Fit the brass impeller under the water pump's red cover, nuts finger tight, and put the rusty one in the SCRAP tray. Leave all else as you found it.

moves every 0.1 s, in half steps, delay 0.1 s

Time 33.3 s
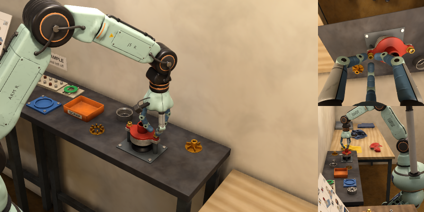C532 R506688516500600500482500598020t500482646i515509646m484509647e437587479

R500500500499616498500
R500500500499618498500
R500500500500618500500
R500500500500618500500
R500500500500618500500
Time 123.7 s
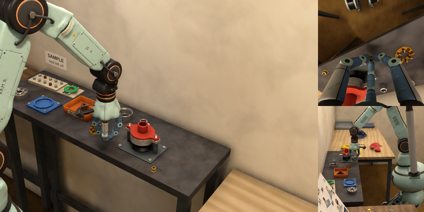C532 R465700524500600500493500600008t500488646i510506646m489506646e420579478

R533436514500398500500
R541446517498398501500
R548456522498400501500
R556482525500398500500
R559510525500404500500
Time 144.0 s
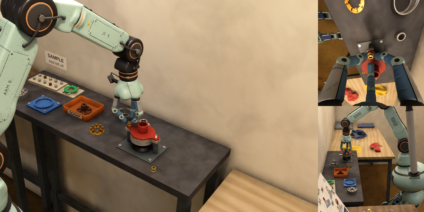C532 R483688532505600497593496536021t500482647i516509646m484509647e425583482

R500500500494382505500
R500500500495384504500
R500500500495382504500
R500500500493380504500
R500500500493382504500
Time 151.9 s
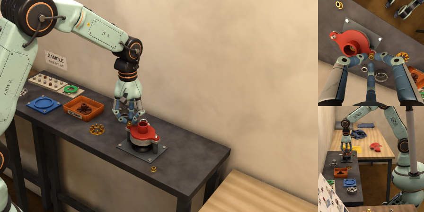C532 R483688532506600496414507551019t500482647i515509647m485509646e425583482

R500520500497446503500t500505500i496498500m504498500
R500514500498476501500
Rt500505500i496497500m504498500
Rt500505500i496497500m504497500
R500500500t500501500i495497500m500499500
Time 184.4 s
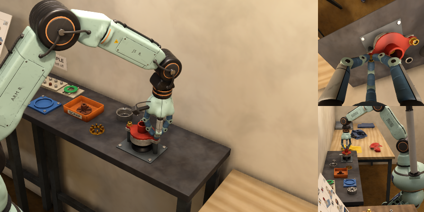C532 R506691516495600504506497600007t500488646i511506647m490506646e440589479

R498498501494616505500
R500498500493614504500
R500498500493614504500
R500498500494614502500m516490490
R500498500494614502500
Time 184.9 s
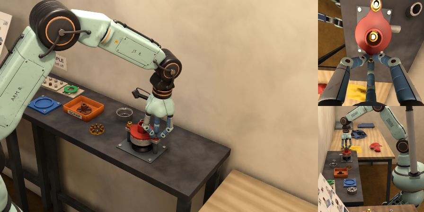C532 R506691516494600504591504540007t500488647i510506646m491505646e440589479

R500498500494612505500
R500498500494614505500
R500498500493614504500
R500498500493614504500
R500498500494614502500
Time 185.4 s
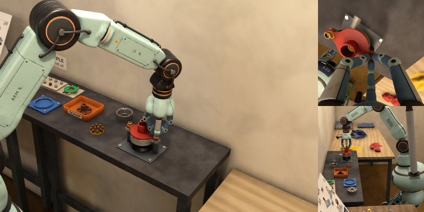C532 R506691516494600503578506438006t500488647i510506646m491505646e440589479

R500498500494612502500
R500498500494614505500t500516491i483490489m515489489
R500500500494616505500
R500500500493614504500
R500498500493606504500t500512494i487493493m513491492
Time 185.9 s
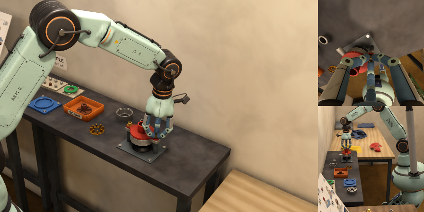C532 R506691516494600504480503402007t500488647i509505646m490506646e440589479

R500498500497564503500t500504498i495498498m505497498
R500500500500524500500t500499500i501501500m499500500
R500500500500504500500t500497500i503502500m497501500
Rt500495499i504502499m496502499
Rt500495499i504503499m496503499
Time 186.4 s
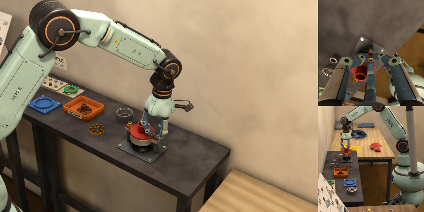C532 R506691516494600504444500417012t500486647i512506646m488507647e440589479

Rt500497500i504503500m497502500
Ri502502501
R500498500500496500500
R500488500500484500500
R500480500502464499500
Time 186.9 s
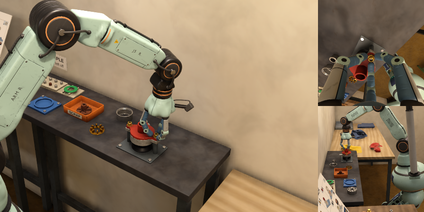C532 R506691516494600504446500416020t500482647i516509646m485509647e440589479

R500484500505428496500
R500494500507398496500
R500500500506386498500
R500502500506384498500
R500502500507382496500
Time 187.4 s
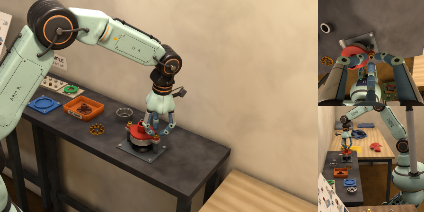C532 R506688516494600503525505403020t500482647i516509647m485509647e439589479

R500500500507382496500
R500500500507382496500
R500500500507382496500
R500500500507382496500
R500500500507382496500
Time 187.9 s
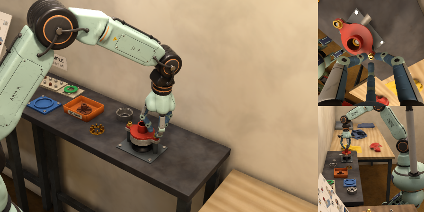C532 R506688516495600504598506481020t500482647i516509647m485509647e439589479

R500500500507382496500
R502500499507382496500
R500500500507384496500
R500500500507382496500
R500500500507382496500
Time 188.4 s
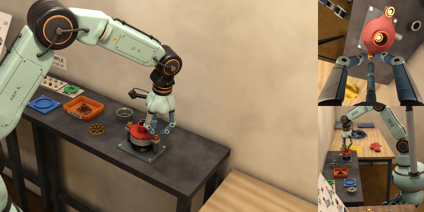C532 R506688516494600504560500580020t500482647i516509647m485509647e439588479

R500500500507382496500
R500500500506382495500
R500500500506382495500
R500500500507382496500
R500500500507382496500
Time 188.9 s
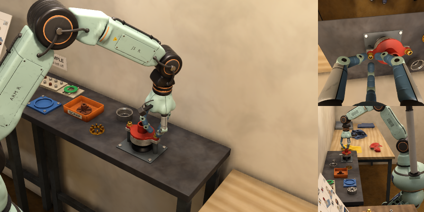C532 R506688516494600504454494589020t500482647i516509647m485509647e439589479

R500500500507382496500
R500502500506388495500
R500512500505416496500
R500520500502448499500t500505500i496498500m504497500
R500516500502474499500
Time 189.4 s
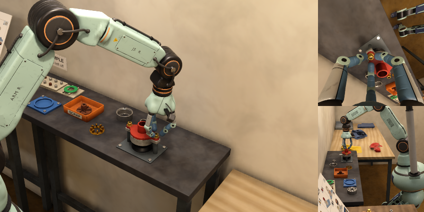C532 R506690516494600504401494514020t500482647i516509647m485509647e440589479

Rt500505500i496498500m505497500
Rt500505500i496497500m505497500
Rt500501500i496497500m505497500
Ri497499500m501500500
Rt500507497i493496496m508495495
Rt500513494i486492491m515491490
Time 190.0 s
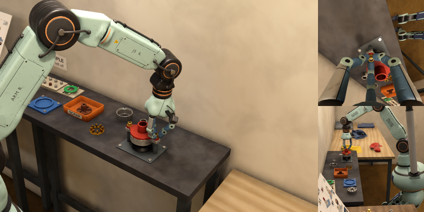C532 R506691516494600504400494507009t500488647i511506647m489506647e440589479

hold
Rt500511494
Rm514492491
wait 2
R500500500497542503500
R500500500495584504500
R500500500494598502500t500511494i486493491m514491491
R500498500494600502500t500513493i484492489m516490489
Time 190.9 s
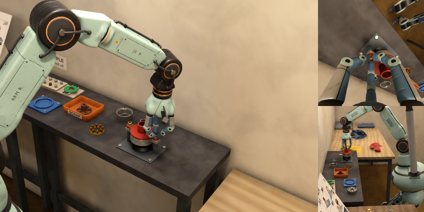C532 R506692516494600504412493546008t500488646i511506647m490506647e440590479

R500498500494600505500t500514492i482491488m517489488
R500500500494598505500t500515492i481490488m518488488
R500498500494600502500
R497498500494600502500
R498500501494600502500
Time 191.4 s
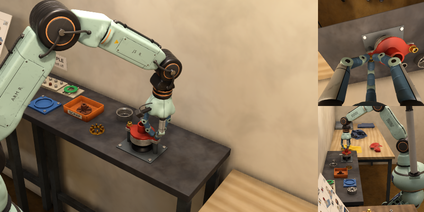C532 R506692516495600504486495599007t500489646i511506646m490506646e440589479

R500500500494600505500
R500498500494600505500
R500500500494598502500
R498500501494600502500
R498500501494602505500t500511495i486494492m511491493
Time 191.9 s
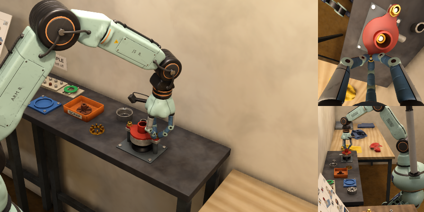C532 R506692516495600504572501569007t500488647i511505646m491506646e440589479

R498500501494600505500t500512494i485494491m512490492
R498500501495600504500t500513493i483493490m514489491
R498500501494600502500t500515491i482492488m516488489
R500500500493600504500t500516491i481491488m517488488
R500500500495600504500
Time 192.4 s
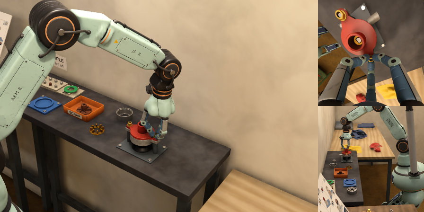C532 R506692516495600504598506481007t500488647i511506646m491506646e440589479

R500500500495600504500
R501500502494600502500
R501500502494596502500
R500500500497574503500
R500500500497552503500
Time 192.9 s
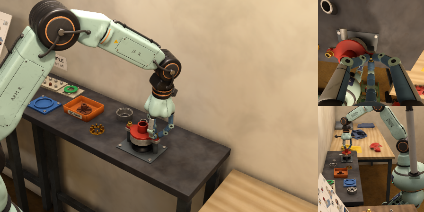C532 R506692516495600504544506411007t500488647i511505646m490506646e440589479

R500500500497542503500t500513493i483493490m514489491
R500500500497542503500t500511494i486496492m511490493
R500500500498540501500
R500500500498540501500t500512494i485496492m512489492
R500500500498540501500t500514493i483494491m513487490
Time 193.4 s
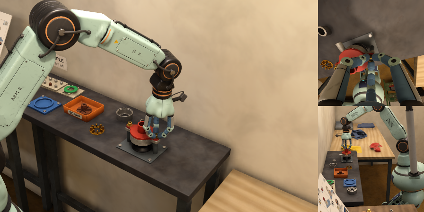C532 R506692516494600504505504400008t500488647i511505646m490506647e440589479

R501500502497538503500t500515492i481493490m515486489
R500500500498530501500t500516491i480493489m516485488
R500500500500520500500
R500500500498514501500i480494489
R500500500498514501500
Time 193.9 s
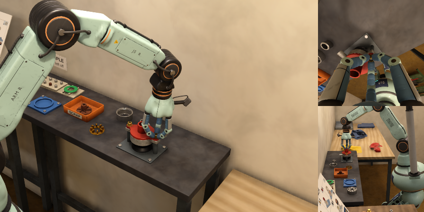C532 R506692516494600504478503403007t500488647i511504646m490506647e440589479

R500500500500514500500
R500500500500514500500
R500500500500496500500
hold
hold
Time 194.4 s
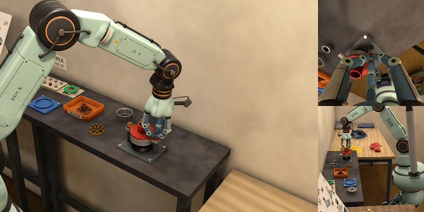C532 R506692516494600504473502404007t500488647i511505646m490506647e440589479

Ri480495489m515484488
hold
Rt500509496i488497495m509491494
Rt500501500i499500500m501499500
Rt500498500i502501500m499501500
Rt500496500i503502500m497502500
Rt500496499i503502499m496502499
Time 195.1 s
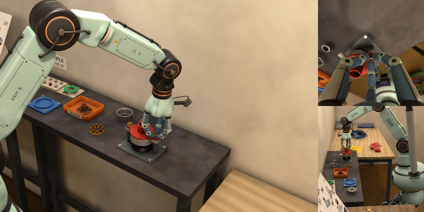C532 R506692516494600504473502404011t500486647i513506646m489507647e440589479

hold
Ri501501500m497501500
Rt500499500i501501501
hold
Ri500501500
Ri500501500
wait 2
R500478500500492500500
R498454501500480500500
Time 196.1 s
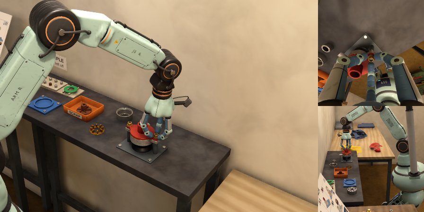C532 R506692516494600504473502404019t500482647i515508646m485509647e440589479

R488444508502450496500
R476448515503418495500
R464462523502404496500
R458480528502404496500
R454496532502402496500
